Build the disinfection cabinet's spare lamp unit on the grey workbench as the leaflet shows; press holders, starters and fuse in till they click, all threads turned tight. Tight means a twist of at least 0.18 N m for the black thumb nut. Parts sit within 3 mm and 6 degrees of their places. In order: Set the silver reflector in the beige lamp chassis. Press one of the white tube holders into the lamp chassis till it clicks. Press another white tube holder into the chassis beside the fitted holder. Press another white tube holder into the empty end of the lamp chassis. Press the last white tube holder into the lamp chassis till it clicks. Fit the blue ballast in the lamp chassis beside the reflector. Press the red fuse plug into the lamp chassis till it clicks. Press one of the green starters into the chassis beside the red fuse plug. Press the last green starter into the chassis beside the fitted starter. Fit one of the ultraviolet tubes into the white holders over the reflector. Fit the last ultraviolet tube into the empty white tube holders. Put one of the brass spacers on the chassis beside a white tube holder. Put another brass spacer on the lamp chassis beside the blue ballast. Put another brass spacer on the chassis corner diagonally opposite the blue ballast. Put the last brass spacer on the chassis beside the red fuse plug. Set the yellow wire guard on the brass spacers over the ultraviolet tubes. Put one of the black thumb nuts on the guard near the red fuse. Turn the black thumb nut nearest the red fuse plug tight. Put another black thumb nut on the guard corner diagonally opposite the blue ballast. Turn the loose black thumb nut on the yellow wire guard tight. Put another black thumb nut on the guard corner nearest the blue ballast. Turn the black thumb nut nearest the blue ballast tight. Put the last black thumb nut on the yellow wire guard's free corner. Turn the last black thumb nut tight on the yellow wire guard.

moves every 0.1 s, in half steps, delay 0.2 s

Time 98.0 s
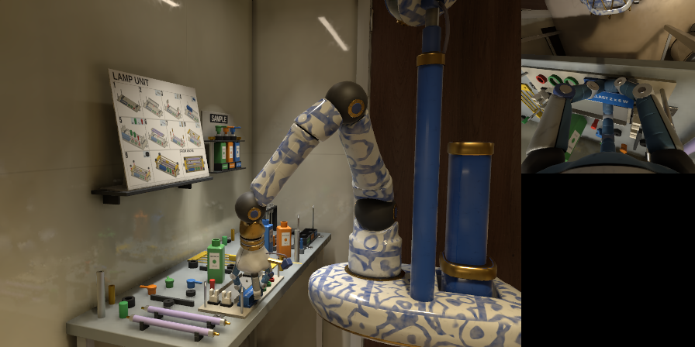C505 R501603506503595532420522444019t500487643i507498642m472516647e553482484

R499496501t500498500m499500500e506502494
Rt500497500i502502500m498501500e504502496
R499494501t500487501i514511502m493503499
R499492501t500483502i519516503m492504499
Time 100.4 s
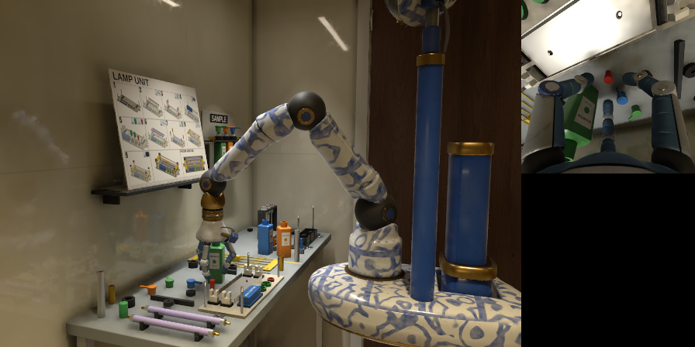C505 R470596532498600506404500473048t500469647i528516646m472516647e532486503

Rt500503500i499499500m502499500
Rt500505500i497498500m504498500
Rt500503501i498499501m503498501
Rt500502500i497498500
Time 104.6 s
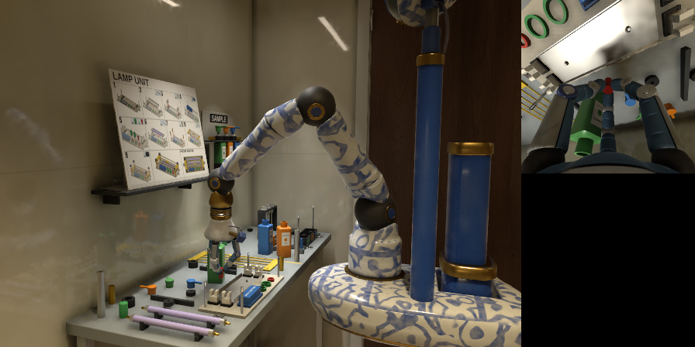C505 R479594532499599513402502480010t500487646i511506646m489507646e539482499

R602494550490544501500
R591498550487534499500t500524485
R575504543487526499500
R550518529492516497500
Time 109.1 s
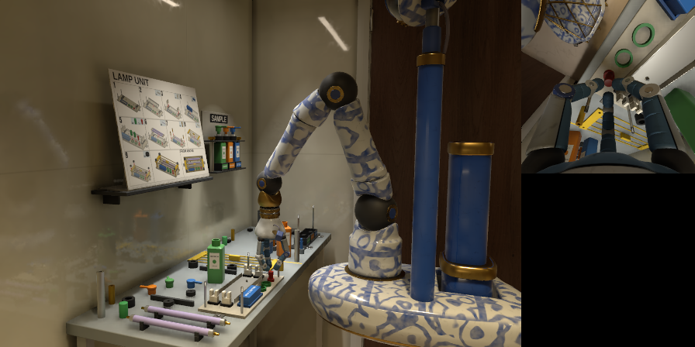C505 R512596547502600506403501525016t500483646i514508645m486508646e554473510

R440462587511492511500m498501500
R437466598511492511500t500499500i501501500
R440476606510494513500e446520520
R444486611509494511500
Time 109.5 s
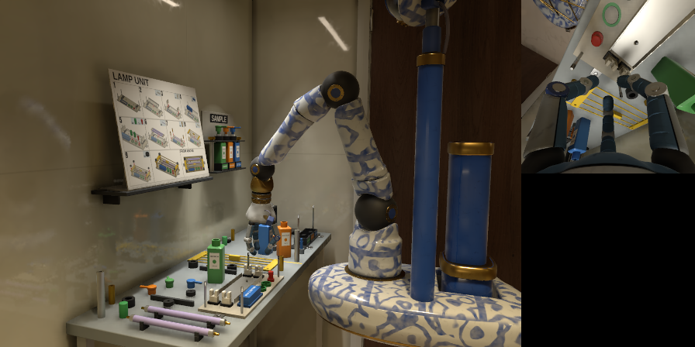C505 R502586560496599511402494520033t500476647i521512646m479512647e554472513

R448494615506494508500
R452502616503494508500
R457508620503494508500
R460510620504494507500
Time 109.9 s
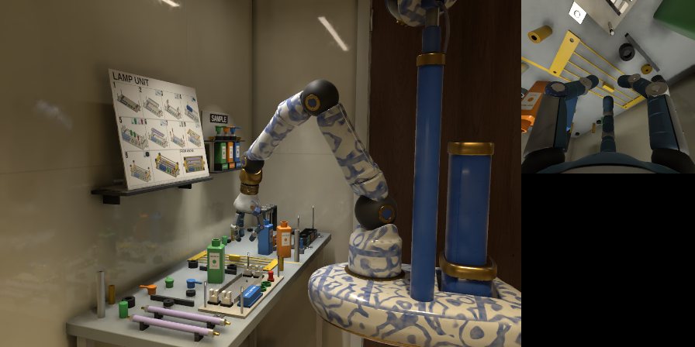C505 R490583583489598516402487515033t500475647i521513646m479512647e541477520

R462512620504492507500
R465514620507492507500
R468516620509490506500e464554577
R469516619510488507500e469558577
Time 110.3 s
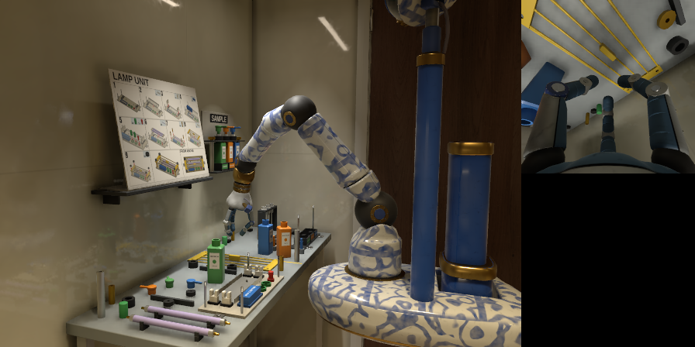C505 R481585608485597517402483510033t500475647i521513646m479512647e530486536

R471518618513486507500
R474520617517486506500
R478522605516486504500
R481524588514488503500
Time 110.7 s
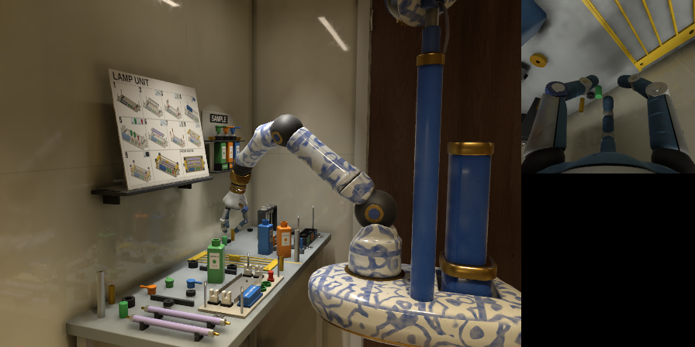C505 R475588633480596521402480501033t500475647i521513646m479512647e523499553

R485530561511492503500
R487534535
R493522516503498503500
R497508503
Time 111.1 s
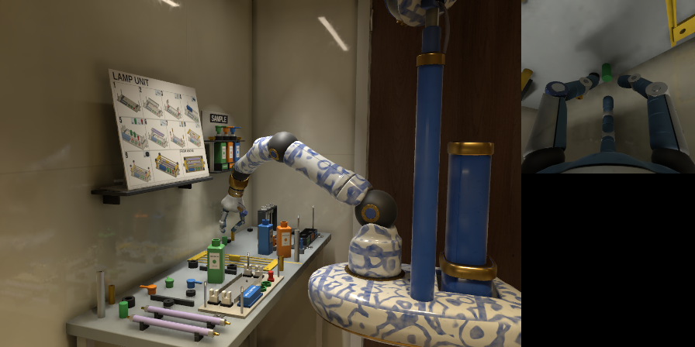C505 R471593652477593528403479491033t500475647i521513646m479512647e522510565

hold
hold
R497512503
R494524506
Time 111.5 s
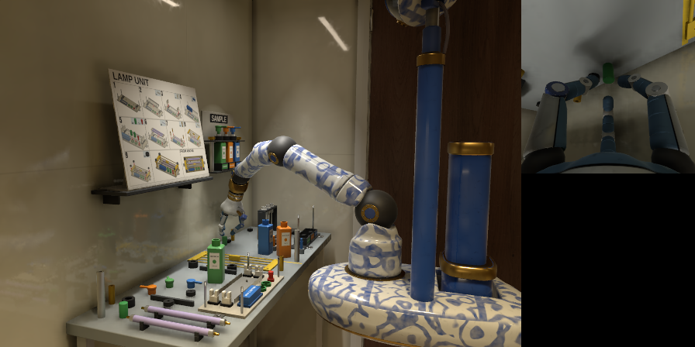C505 R470596654476593529403478489033t500475647i521513646m479512647e521513567

R493530504
R494530503
R496526504
R497520503
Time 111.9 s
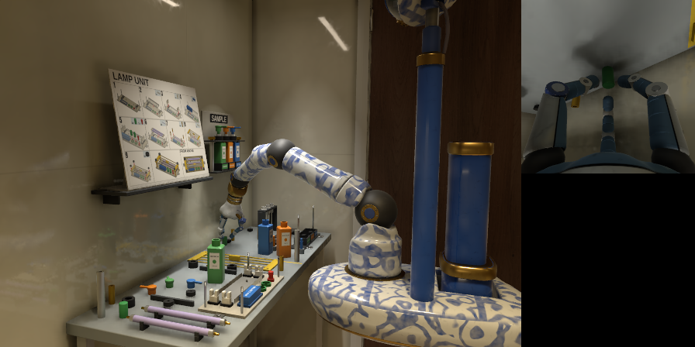C505 R469600654476593529403478489033t500475647i521513646m479512647e521515568

R499510501
hold
hold
Rt500503500i498499500m503498500
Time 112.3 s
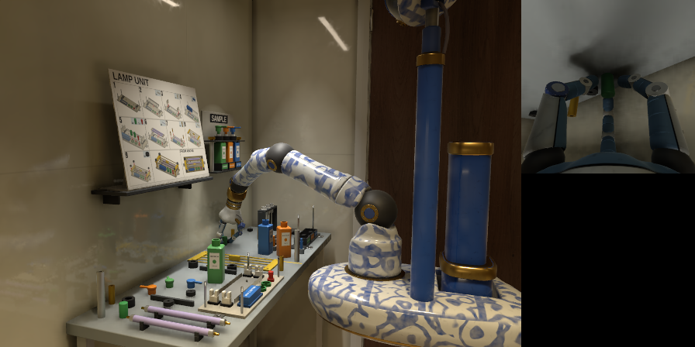C505 R468604655476593529403478489033t500475647i521513646m479512647e520518570

Rt500505500i496498500m505497500
Rt500505500
R500500500t500505500i496497500m505497500
Rt500505500i496497500m505497500
Rt500505500i496497500m505497500
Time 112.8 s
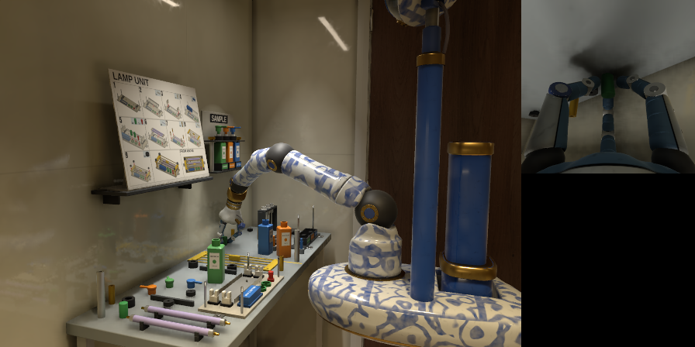C505 R468604655476593529403478489026t500479647i518511646m482510647e520518570

Rt500503500i496498500m503498500
Rt500506497i492495496m509495495
Rt500518490i478487486m523487484
Rt500528482i467481473m534480471
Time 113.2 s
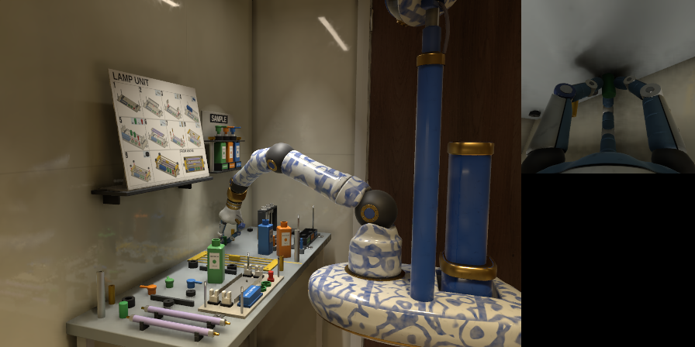C505 R468604655476593529403478489019t500483647i516509647m485509648e520518570

Rt500530480i465480469m535480469
R500498500t500529481m533481471
R500494500t500528481i466479470
R501490499
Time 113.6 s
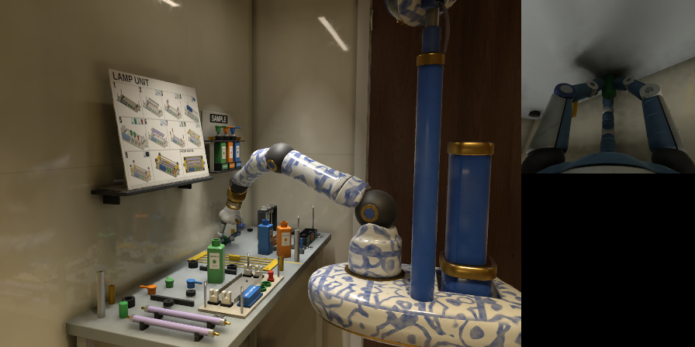C505 R468604655476593529403478489014t500485646i514509646m488507645e520518570

R501488499m533481472
R501486499
R501486499
R501490499
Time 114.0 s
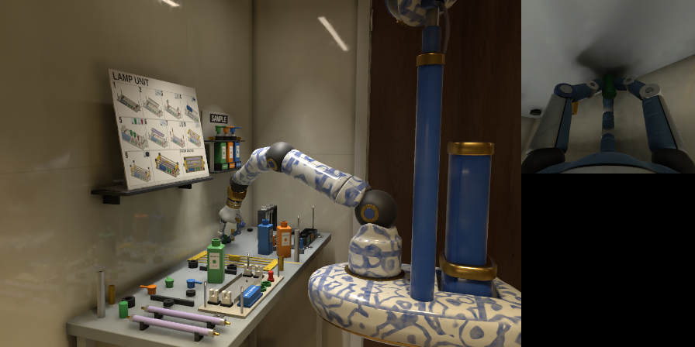C505 R468603655476593529403478489014t500485645i514509646m488507645e520517569

hold
hold
hold
R506484489
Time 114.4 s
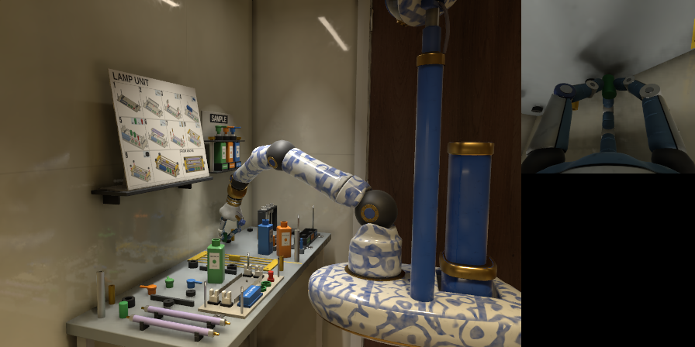C505 R469601655476593529403478489014t500485645i514509646m488507645e521516569

R511468474
R521464450497504500500e504446453
R529472428496506499500i467478470
R535476408493508499500
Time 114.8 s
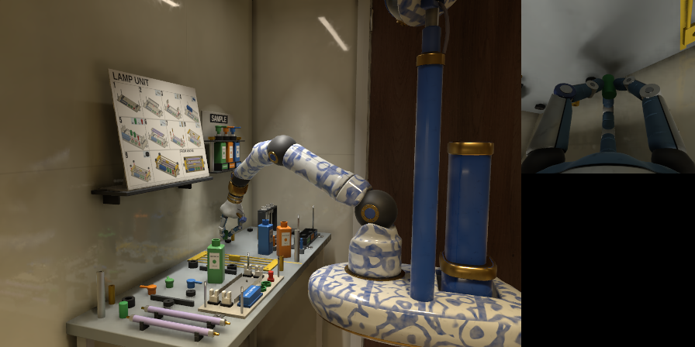C505 R470597651476593529403478490014t500485645i514509646m488507645e521512566

R541478394493508499500
R545480387492508497500
R546480385493508496500
R545482384491508494500i466478469m532481473e534444418
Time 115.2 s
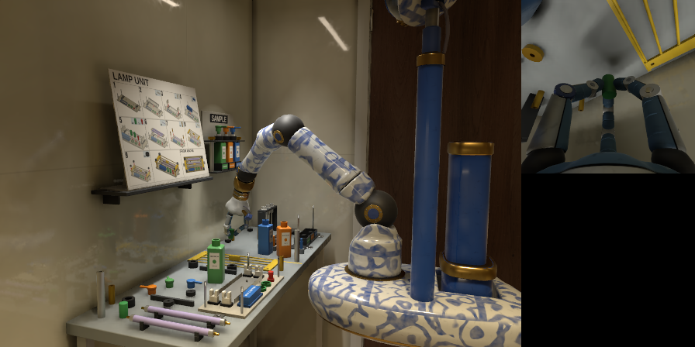C505 R478592631477594527403477496014t500485646i514509646m489507645e525497552

R543482385493508493500e535452419
R543484385493508493500e542456421
R545484387493508493500
R545486384494506492500
